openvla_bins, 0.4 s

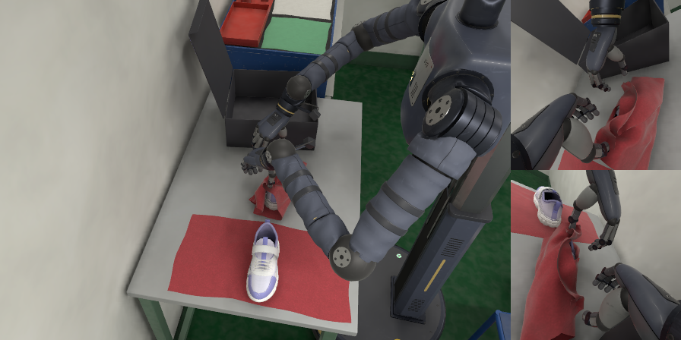R 53 -61 1365, 0 67 74, -82 42 -39, 51, tips 15 14 124, 21 79 125, 4 79 125, -12 80 121, -28 81 110. L 25 18 1253, 0 67 74, 48 65 -59, 53, tips 15 -12 124, 21 -79 126, 4 -79 125, -12 -79 122, -28 -81 109. Base. Camera 1055, 0 -68 -74

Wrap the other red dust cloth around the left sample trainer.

102 113 120 128 128 128 134 128 128 128 128 128 128 128 128 128 128 128 128 128 128 128 102 112 120 128 128 128 133 128 125 129 128 128 128 128 128 128 128 128 128 128 128 128 128 128 128
